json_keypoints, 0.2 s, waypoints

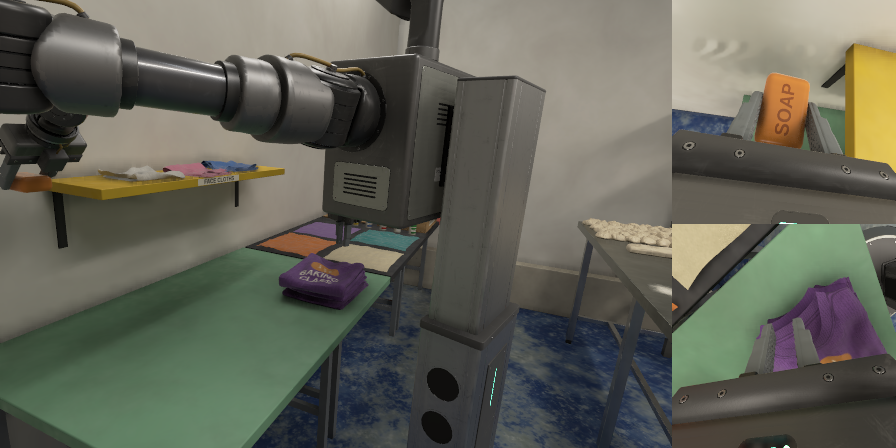R 411 -251 120, 0 0 -100, -99 11 0, 22. L 519 538 352, 70 17 -70, 24 -97 0, 50. Base. Camera -348 716 467, 62 -75 -23, -76 -64 6
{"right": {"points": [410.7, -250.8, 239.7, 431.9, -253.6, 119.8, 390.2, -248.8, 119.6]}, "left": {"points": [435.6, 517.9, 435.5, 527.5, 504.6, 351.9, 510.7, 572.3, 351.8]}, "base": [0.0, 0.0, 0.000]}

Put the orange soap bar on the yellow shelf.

{"right": {"points": [411.1, -251.2, 239.6, 432.3, -254.0, 119.6, 390.6, -249.2, 119.5]}, "left": {"points": [447.1, 489.9, 471.3, 538.3, 480.3, 387.7, 522.4, 542.1, 387.6]}, "base": [-0.1, 0.0, 0.000]}
